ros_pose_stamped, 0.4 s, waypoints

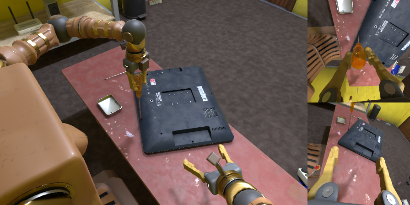R 434 -180 220, 27 84 -47, 96 -25 9, 100. L 443 177 246, 0 0 -100, 98 22 0, 31. Camera 111 -383 846, 39 55 -74, 81 -59 -1
right_pose: {position: {x: 0.4339, y: -0.1799, z: 0.2198}, orientation: {x: -0.663, y: -0.543, z: -0.431, w: 0.282}}
right_gripper: {position: 0.1000}
left_pose: {position: {x: 0.4430, y: 0.1767, z: 0.2463}, orientation: {x: -0.626, y: -0.779, z: -0.001, w: 0.000}}
left_gripper: {position: 0.0314}

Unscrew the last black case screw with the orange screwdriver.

right_pose: {position: {x: 0.4341, y: -0.1797, z: 0.2197}, orientation: {x: -0.663, y: -0.543, z: -0.431, w: 0.283}}
left_pose: {position: {x: 0.4435, y: 0.1773, z: 0.2505}, orientation: {x: -0.738, y: -0.675, z: -0.001, w: 0.001}}
left_gripper: {position: 0.0219}
